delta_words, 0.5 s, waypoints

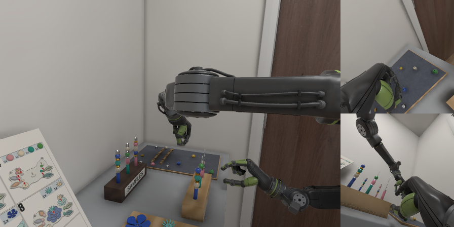R 200 345 647, -94 26 20, -21 -95 23, 15, tips 15 26 125, 15 68 125, 7 43 74, -10 40 66, -22 39 60. L 60 300 789, -1 100 -1, -46 -1 -89, 2, tips 18 -34 106, 19 -57 108, 7 -45 64, -10 -41 57, -22 -41 52. Base. Camera 404, 1 21 98, 100 -3 0

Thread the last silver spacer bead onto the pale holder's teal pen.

R close 1t500500500i500501501r500500500l500500500 L right 15 up 37 near 65 cw 22 close 2t500496498i501504498m500500500r500500500l501501501 B500500500
